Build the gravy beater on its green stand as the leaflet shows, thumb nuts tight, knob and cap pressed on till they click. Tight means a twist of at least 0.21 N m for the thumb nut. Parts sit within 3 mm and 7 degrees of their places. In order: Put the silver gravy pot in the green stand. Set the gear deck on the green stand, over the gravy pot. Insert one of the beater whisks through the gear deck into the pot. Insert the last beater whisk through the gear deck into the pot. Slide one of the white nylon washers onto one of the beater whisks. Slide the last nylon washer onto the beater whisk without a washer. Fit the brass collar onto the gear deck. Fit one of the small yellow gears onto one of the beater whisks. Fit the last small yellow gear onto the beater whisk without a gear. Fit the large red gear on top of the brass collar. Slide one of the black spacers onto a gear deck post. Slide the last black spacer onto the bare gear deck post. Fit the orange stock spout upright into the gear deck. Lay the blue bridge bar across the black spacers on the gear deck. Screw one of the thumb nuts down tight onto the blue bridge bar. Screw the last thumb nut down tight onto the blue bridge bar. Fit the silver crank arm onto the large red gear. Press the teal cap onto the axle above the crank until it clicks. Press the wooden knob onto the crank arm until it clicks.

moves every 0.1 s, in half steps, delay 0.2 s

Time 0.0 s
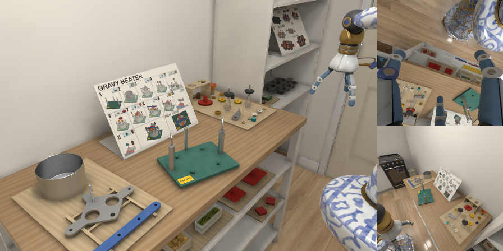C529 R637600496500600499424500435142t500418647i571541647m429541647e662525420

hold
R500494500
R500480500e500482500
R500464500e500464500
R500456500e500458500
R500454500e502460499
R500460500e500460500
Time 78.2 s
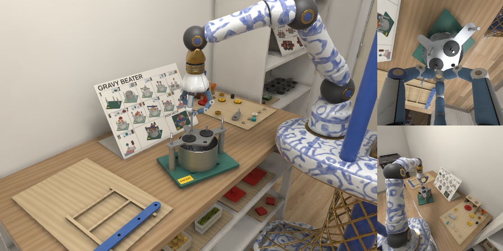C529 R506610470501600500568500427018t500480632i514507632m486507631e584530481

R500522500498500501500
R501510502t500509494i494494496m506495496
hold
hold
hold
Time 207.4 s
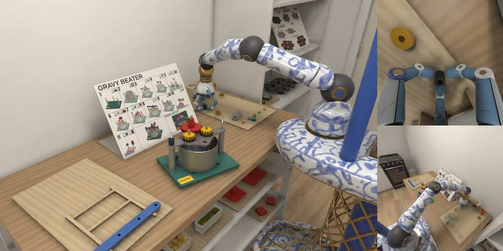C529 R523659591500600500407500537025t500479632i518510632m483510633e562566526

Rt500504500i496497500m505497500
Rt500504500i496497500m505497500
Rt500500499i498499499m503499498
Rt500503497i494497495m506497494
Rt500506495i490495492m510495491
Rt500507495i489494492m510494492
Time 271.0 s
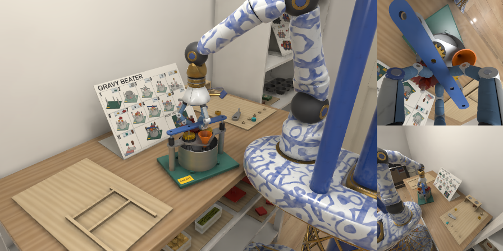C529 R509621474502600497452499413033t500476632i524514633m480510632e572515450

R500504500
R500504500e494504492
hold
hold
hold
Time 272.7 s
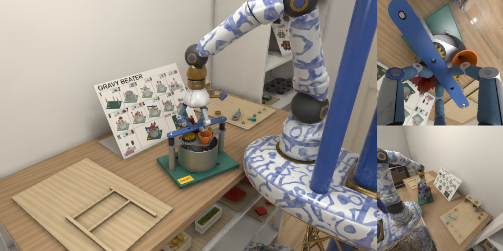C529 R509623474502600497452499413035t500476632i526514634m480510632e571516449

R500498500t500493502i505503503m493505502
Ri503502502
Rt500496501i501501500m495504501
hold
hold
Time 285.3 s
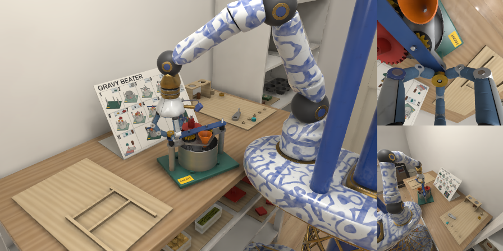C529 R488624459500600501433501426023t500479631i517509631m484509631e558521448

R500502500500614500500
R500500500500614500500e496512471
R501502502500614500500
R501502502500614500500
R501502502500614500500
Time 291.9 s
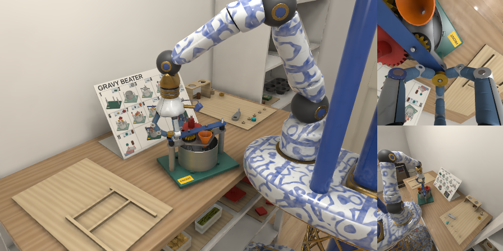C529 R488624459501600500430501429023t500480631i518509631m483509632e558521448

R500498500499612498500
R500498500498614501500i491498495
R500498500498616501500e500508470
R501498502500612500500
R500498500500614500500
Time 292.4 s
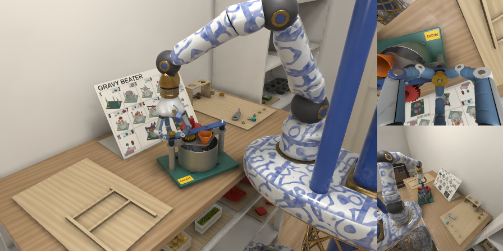C529 R488624459500600500405500530023t500480631i517509631m483509632e558523441

R500498500500614500500
R501498502500614500500e497516463
R502498499500614500500
R502498499500614500500
R503498501498614501500e494522458
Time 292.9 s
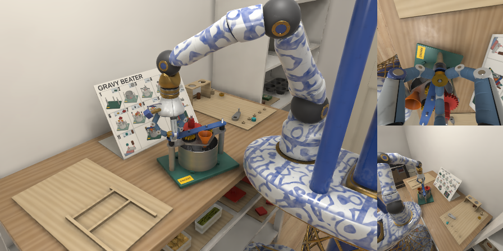C529 R488624459500600500483500599023t500480631i517509631m482509632e557526432

R502498499500614500500
R502498499500614500500
R502498499500604500500
R502498499500566500500
hold
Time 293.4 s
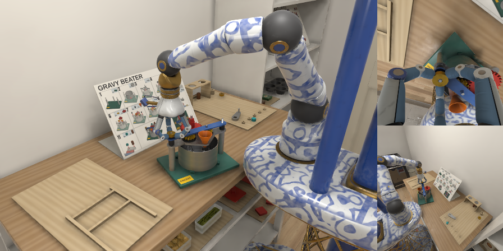C529 R488624459499600500580501560023t500480631i517509631m483509632e555533421

hold
hold
R502498499500494500500t500502499i495499498m505497498
R502498499500482500500t500499500i499500500m501500500
R502498499502444499500i501500500m499500500
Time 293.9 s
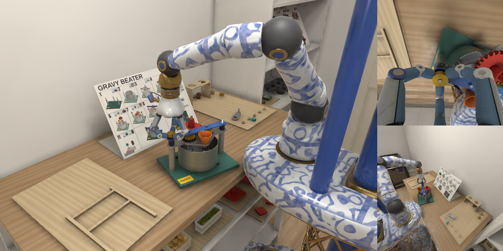C529 R488624459499600500594501534023t500480631i517509631m483509632e554535419

R500500500502406499500t500499500i501501500m499501500e507478530
R500500500500390500500t500498499i502501499m498502499
R500498500500384500500
R501498502500386500500e506476537
R500498500500386500500
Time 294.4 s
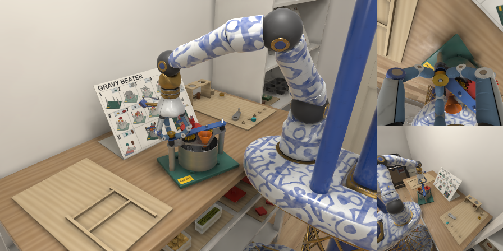C529 R488624459500600500556500583028t500478631i519511632m480510632e556530425

R500500500500386500500t500499501i501500501m499500501
R501498502500386500500i501501501m499501501
R500498500500386500500e504490529
R500500500500386500500t500500501
R500500500500388500500
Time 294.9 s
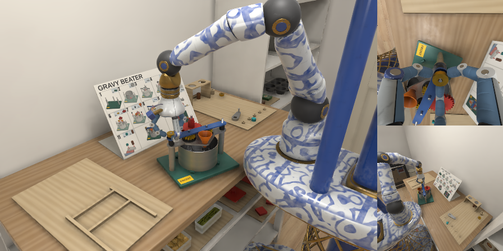C529 R488624459500600500451500587032t500476632i521511632m479512632e557525436

R500498500500388500500
R500498500500388500500
R500500500500388500500e499496519
R500500500500386500500
R500500500502386499500
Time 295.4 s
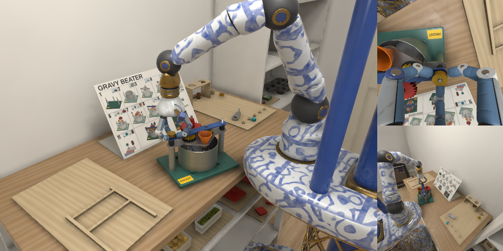C529 R488624459500600500400500496032t500476633i521512632m479512632e558522444

R501498502502388499500
R500498500500386500500
R500500500500386500500e501498515
R500500500500386500500
R500500500500388500500
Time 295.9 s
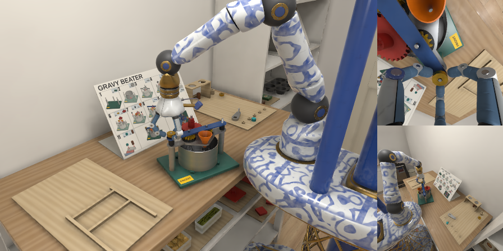C529 R488624459501600500458500409032t500476633i521512632m479512632e558521450

R501500502501386502500
R500500500501386502500
R500498500502388499500
R500498500502388499500e501498511
R500500500500394500500
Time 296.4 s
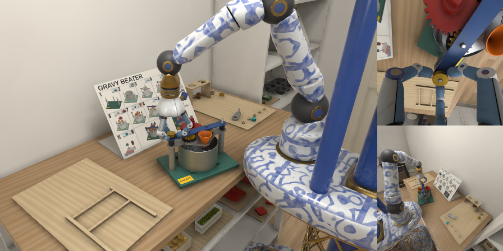C529 R488624459500600500562500421032t500476633i521512632m479512632e559520455

R502500499500436500500
R501500502500478500500
hold
hold
R500498500500506500500t500503500i498499500m502499500
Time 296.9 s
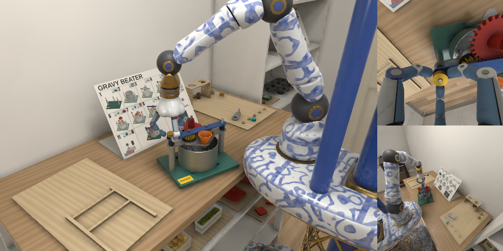C529 R488624459500600501598500482032t500476633i521512632m479512632e559520458

R500498500500518500500t500505500i496498500m504498500
R500500500500556500500
R502500499500594500500t500503500i496498500m504498500
R502500499498610501500t500501499i496499498m503498498
R500500500498614501500t500504496i492497495m506495495e500502478
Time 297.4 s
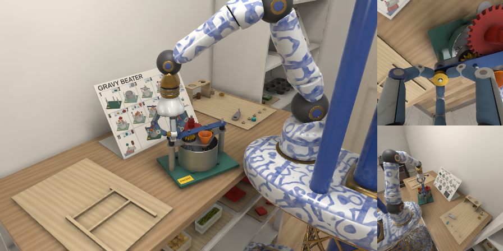C529 R488624459500600501592500462026t500480633i519510633m482511632e558520457

R500500500500612500500t500507495i489496493m509494493
R499500498500612500500t500506496
R500498500500614500500
R500498500499614498500
R498498501498614501500e497504477
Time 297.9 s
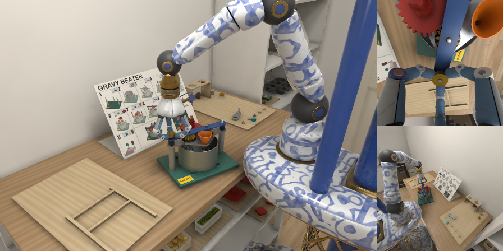C529 R488624459500600501510501400023t500481631i518509631m483510631e558521452

R498498501498612501500
R500498500500614500500
R498498501500614500500
R500498500500612500500e498506474
R500498500498614501500
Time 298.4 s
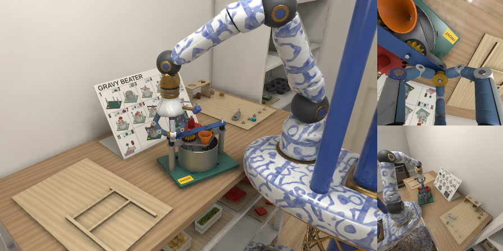C529 R488624459501600500416500446023t500481631i518509631m483510631e558522446

R500498500498614501500
R501498502500614500500
R500498500499614498500e497512468
R500498500498614501500
R501498502500612500500
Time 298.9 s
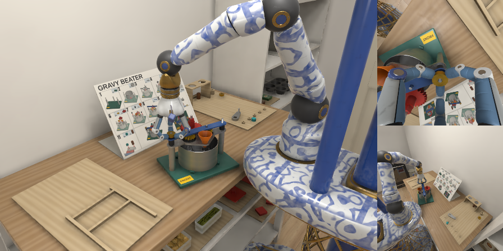C529 R488624459500600500413500550023t500481631i518509631m483510631e558523440

R501498502500614500500e497514463
R500498500500614500500
R502498499500612500500
R502498499500614500500e496522459
R502498499500614500500
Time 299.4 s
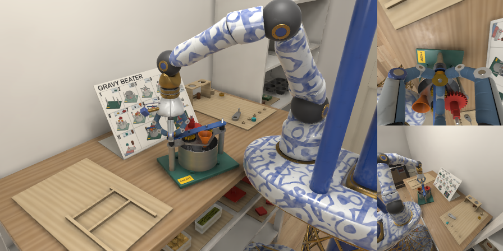C529 R488624459500600500505500600023t500481631i518509631m483510631e556527430

R502498499500612500500
R502498499500604500500t500505497i490498494m508493494e493530461
R502498499500566500500
hold
R502498499500502500500
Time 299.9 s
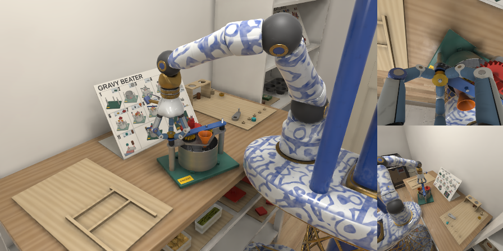C529 R488624459500600500590500543023t500481631i518509631m483510631e555534419

hold
Rt500504498i493498496m507496496
R502498499500494500500t500501499i497499499m502499499
R502498499500482500500t500499500i501500500m499500500
R502498499500444500500t500499500i501501500m499500500
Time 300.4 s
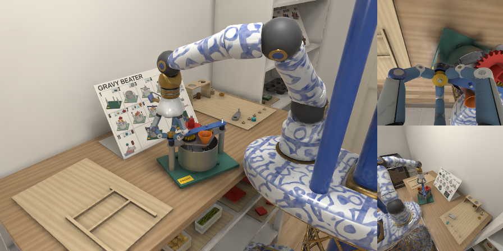C529 R488624459499600500594501534024t500480632i517510631m482510631e554535418

R502498499502404499500t500498500i501501500m499501500
R500500500502388499500i501501500m498502500
R500500500500386500500e506476537
R500498500500386500500i501500499
R500498500500384500500t500499500
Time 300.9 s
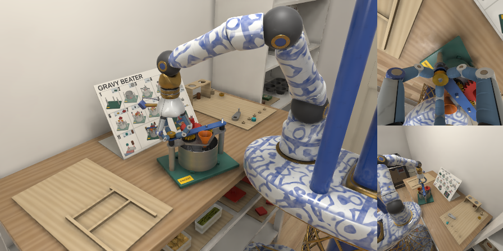C529 R488624459500600500547500588029t500478632i520512632m480511632e556530425

R501498502500386500500i501500500
R501500502500388500500t500499501e503486532
R500500500500388500500t500499501i501501501
R500498500500386500500m500501501
R500498500500388500500t500499500
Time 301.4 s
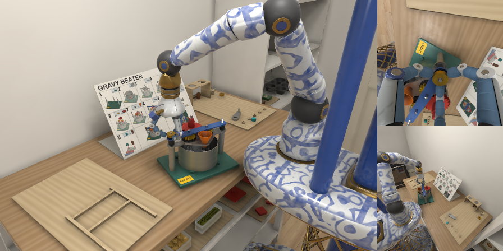C529 R488624459500600500442500581031t500477632i521511632m479511632e557525435

R500500500500386500500e500494522
R498500501500388500500
R500498500500386500500
R501498502500388500500
R500500500502388499500
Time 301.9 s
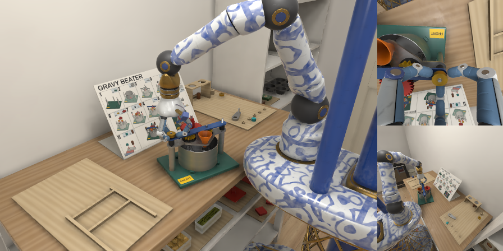C529 R488624459500600500401500485033t500475633i521512632m479512633e558522443

R499500498502386499500e499498516
R500498500500386500500
R501498502500386500500
R501500502500386500500
R500500500500388500500e500498513
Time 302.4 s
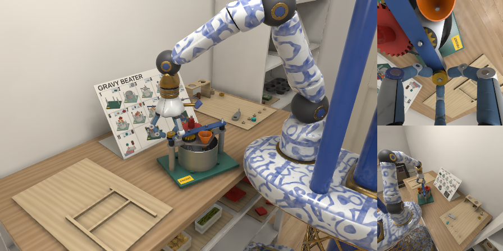C529 R488624459500600500468500405033t500475633i521512632m479513633e558521450

R500500500502386499500
R502500499502386499500
R500500500500386500500
R500498500500386500500
R500498500500396500500
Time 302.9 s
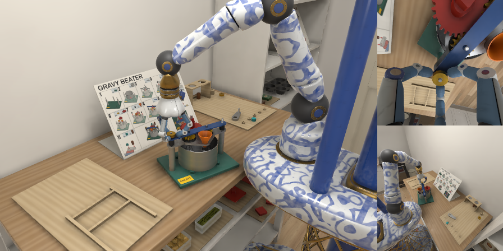C529 R488624459501600501570500428033t500475633i521512632m479513633e558521455

R500500500500436500500
hold
hold
hold
R500500500498504501500t500505500i496498501m504497500
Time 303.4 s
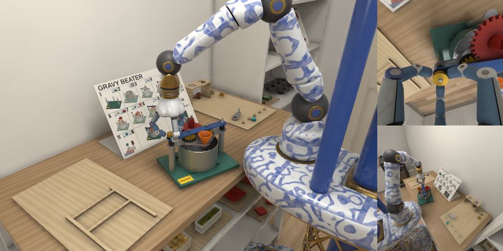C529 R488624459500600501598500482033t500475633i521512632m479512633e558520458

R500500500498516501500e502500490
R501498502500556500500t500505500i496498500m504497500
R502498499500594500500t500500499i498499498m502499498
R502500499500610500500t500502498i494497496m506496496
R500500500500612500500t500506496i490495493m509494493
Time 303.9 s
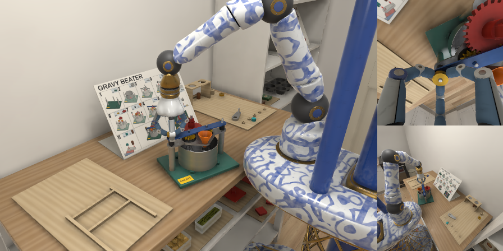C529 R488624459500600500588500453026t500480633i519510633m482511633e559520457

R500498500500614500500t500507496i489496493m510494493
R500498500500616500500e497502477
R500498500500616500500i490497494m509494494
R499498498498612501500t500505497
R500498500498612501500
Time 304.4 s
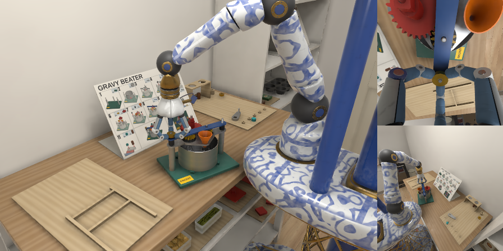C529 R488624459500600501499501400023t500480631i518509632m483510632e558521452

R500498500499612498500e497506477
R498498501499614498500
R498498501500614500500
R500498500500614500500
R500498500498614501500e499506473
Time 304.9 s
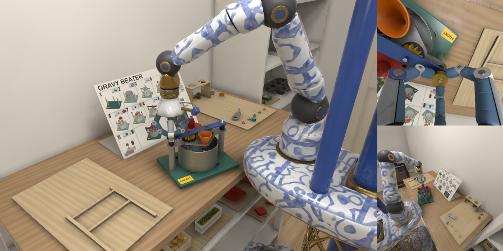C529 R488624459501600500411501455023t500480631i518509632m483510632e558522446

R500498500498614501500
R500498500500612500500
R501498502500612500500
R500498500500614500500i490498495m509493494e499510469
R500498500500614500500
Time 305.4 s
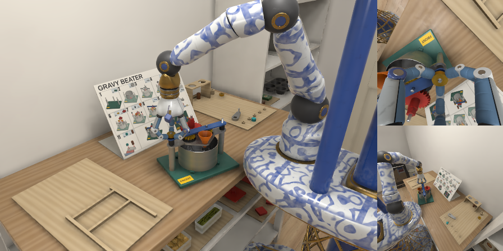C529 R488624459500600499420501559023t500480631i517509632m483510632e557524440

R502498499500614500500e498514462
R503498501500614500500
R502498499500614500500
R502498499500614500500e496522459
R502498499500612500500
